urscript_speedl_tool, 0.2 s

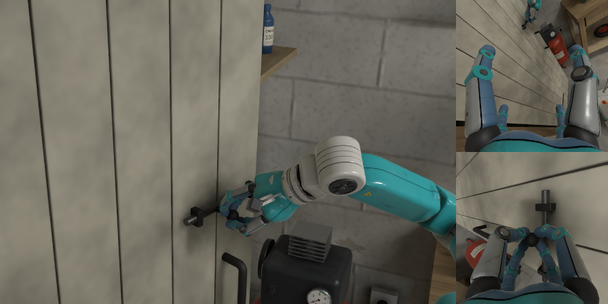R 21 482 869, -71 60 36, 8 -44 90, 15, tips 0 -14 122, 14 0 122, 0 14 122, -14 0 123. L -146 378 331, 16 37 91, 98 -12 -13, 126, tips 0 73 123, 73 0 123, 0 -73 123, -73 0 123. Camera 1703, 1 39 92, 100 -3 0

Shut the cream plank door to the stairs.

speedl(in_tool([0.015, -0.012, 0.005, 0.00, 0.00, 0.00]), a=5) # right
rq_move(255) # right
set_thumb([0.000, 0.000, 0.000]) # right
set_index([0.000, 0.000, 0.000]) # right
set_middle([0.000, 0.000, 0.000]) # right
set_ring([0.000, 0.000, 0.000]) # right
speedl(in_tool([0.014, 0.019, 0.021, 0.01, -0.02, 0.01]), a=5) # left
rq_move(0) # left
set_thumb([0.000, 0.000, 0.000]) # left
set_index([0.000, 0.000, 0.000]) # left
set_middle([0.000, 0.000, 0.000]) # left
set_ring([0.000, 0.000, 0.000]) # left
